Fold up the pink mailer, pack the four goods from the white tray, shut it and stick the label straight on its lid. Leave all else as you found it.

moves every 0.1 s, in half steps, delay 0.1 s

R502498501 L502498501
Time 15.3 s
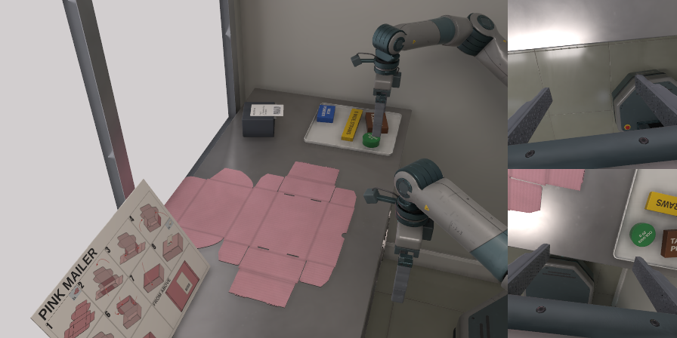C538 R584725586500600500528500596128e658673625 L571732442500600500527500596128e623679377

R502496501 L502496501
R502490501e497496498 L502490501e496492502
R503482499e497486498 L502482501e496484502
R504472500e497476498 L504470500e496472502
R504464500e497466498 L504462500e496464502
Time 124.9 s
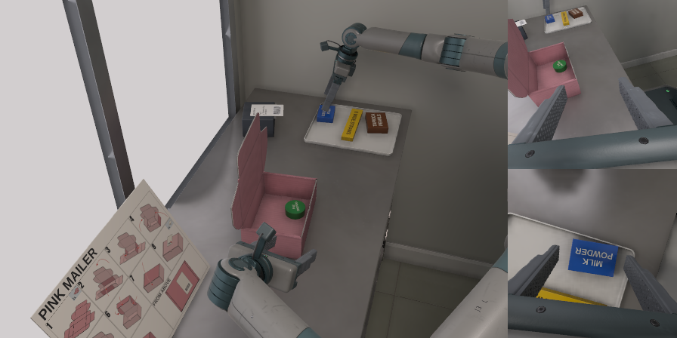C538 R553750661469595506518500598100e644680608 L512707441541549577588500453081e540663326

R502564501500504500497
R503548499
R503532499500502500497
hold
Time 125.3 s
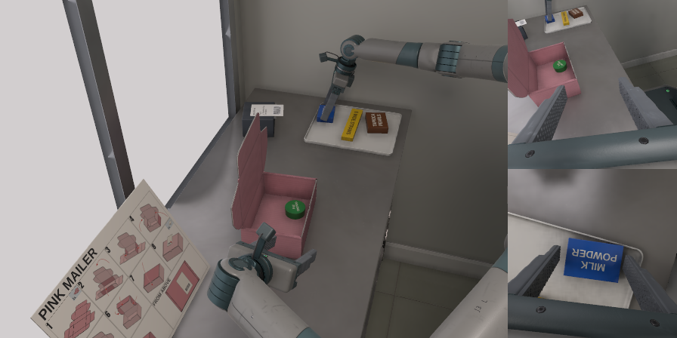C538 R553761661470595506520501598097e641685606 L512707441541549577588500453081e540663326

R501506498502500501497
R501500498
R501498498500500500497
R503496499500500500500
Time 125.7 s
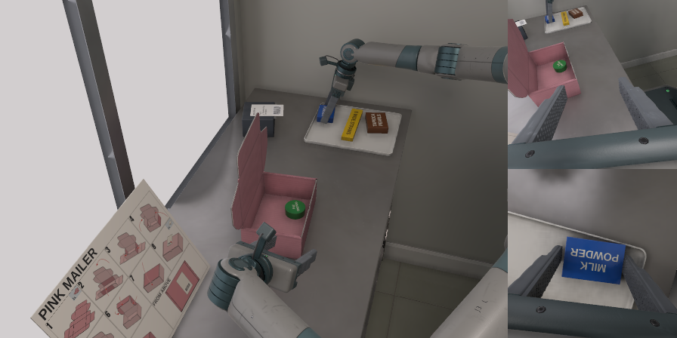C538 R553764661470595506520500598091e640686605 L512707441541549577588500453081e540663326

R501496498500500500497
hold
R501498498500500500497
hold
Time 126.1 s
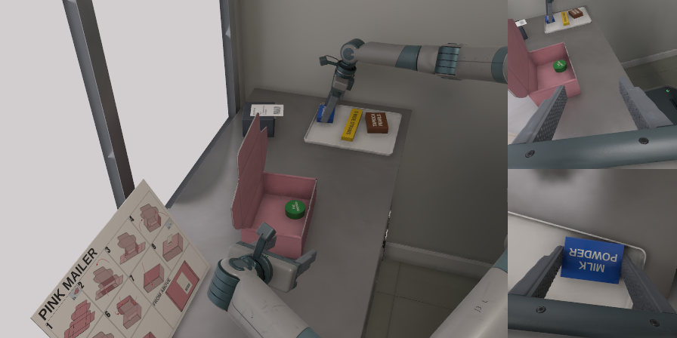C538 R553763661470595506521500598084e640686605 L512707441541549577588500453081e540663326

R503492499500500500497
R503470499
R501438498500500500497
R500398496
R501374487500500500497
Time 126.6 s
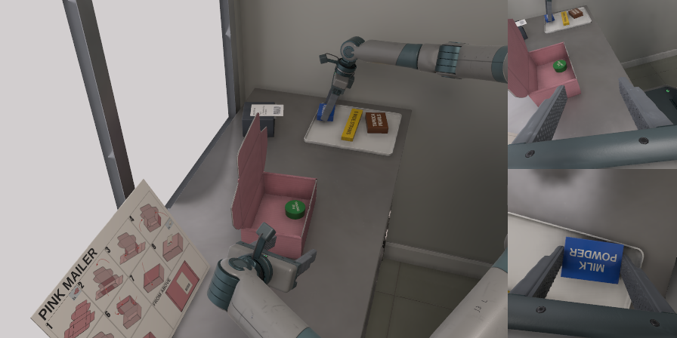C538 R553760662470595506520500598083e641684606 L512707441541549577588500453081e540663326

R493380461e526454522
R481402429
R467440386
R457468355
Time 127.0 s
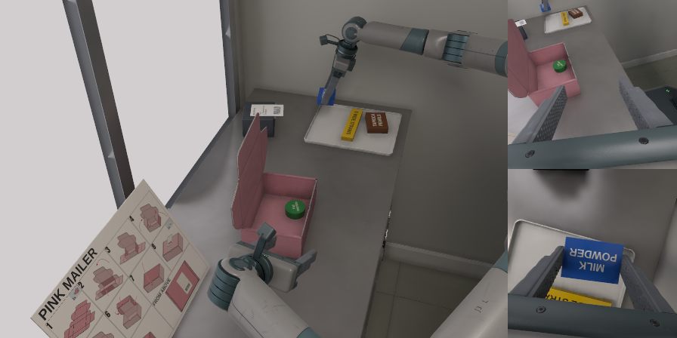C538 R551740655470595507521500598083e647677610 L512707441541549577588500453081e540663326

R453486334
R451492326500502500500
R450494323
R448494322
